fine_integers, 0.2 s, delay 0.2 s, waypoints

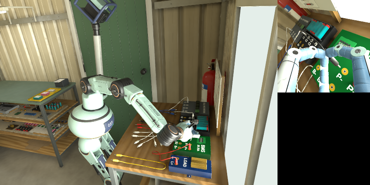R 667 -141 105, 37 83 -42, 19 -51 -84, 0, tips 0 -4 134, 11 6 132, -6 5 135. Base. Camera 714 -1020 711, -33 86 -39, 94 32 -9
66683,-14131,10477,-20440,313,-5071,29,0,-435,13400,1082,608,13229,-607,468,13473,0,0,0

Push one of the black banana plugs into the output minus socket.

66590,-15192,9409,-20437,355,-5106,44,0,253,12902,535,320,12876,239,-119,12817,25,54,-4
